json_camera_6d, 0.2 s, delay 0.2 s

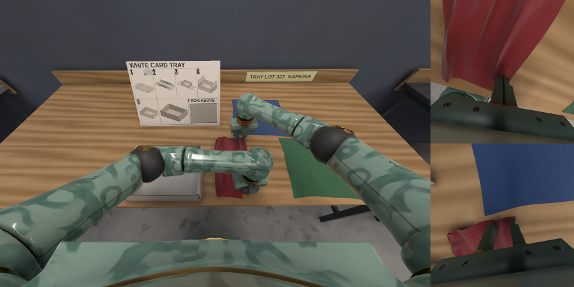R 122 -25 705, 0 58 81, 100 -6 4, 29. L 117 175 560, 2 59 81, 99 -13 7, 2. Base. Head 0 54. Camera 571, 0 -58 -81
{"right": {"position": [0.122, -0.025, 0.705], "rotation": [-0.076, -0.811, 0.581, 0.997, -0.064, 0.042], "gripper": 0.029}, "left": {"position": [0.117, 0.175, 0.560], "rotation": [-0.142, -0.801, 0.582, 0.990, -0.126, 0.067], "gripper": 0.002}, "base": [0.000, 0.000, 0.000], "head": [0.001, 0.948]}

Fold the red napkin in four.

{"right": {"position": [0.123, -0.025, 0.706], "rotation": [-0.076, -0.810, 0.581, 0.997, -0.063, 0.042], "gripper": 0.022}, "left": {"position": [0.117, 0.176, 0.561], "rotation": [-0.143, -0.800, 0.583, 0.990, -0.126, 0.071], "gripper": 0.003}, "base": [0.000, 0.000, 0.000], "head": [0.001, 0.948]}
